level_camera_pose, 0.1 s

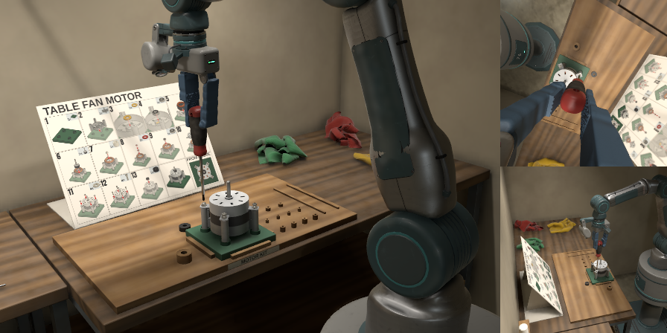R -118 303 1089, 0 100 2, -71 -1 70, 31. Base. Camera 579, -1 35 94, 100 2 0
R470576522500600502429499570031 B500500500

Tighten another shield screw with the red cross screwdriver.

R469576520499600501403499523022
